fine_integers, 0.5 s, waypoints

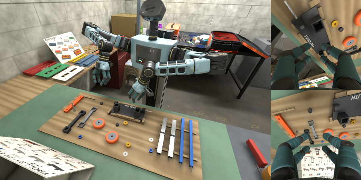R 454 -154 211, 39 1 -92, -2 100 1, 32, tips 19 -24 131, 19 24 131, -19 24 131, -19 -24 131. L 409 73 150, 6 -33 -94, 96 -23 14, 23, tips 19 20 131, 19 -20 131, -19 -20 131, -19 20 131. Base. Camera 940 383 652, -70 -41 -58, -52 86 3
45394,-15412,21070,-303,27420,149,3187,1857,-2419,13066,1857,2387,13123,-1857,2372,13109,-1857,-2409,13115,40876,7264,15023,22457,17269,-2279,2335,1855,1981,13131,1857,-1974,13098,-1857,-2005,13103,-1857,1989,13100,0,0,0

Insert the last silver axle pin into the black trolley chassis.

49909,-18055,18124,-7030,27580,-4243,3218,1857,-2441,13073,1857,2449,13095,-1857,2434,13081,-1857,-2417,13087,38740,4758,18447,16707,22498,-2136,2326,1860,1915,13092,1857,-1912,13113,-1857,-1929,13101,-1857,1914,13099,8,14,-3
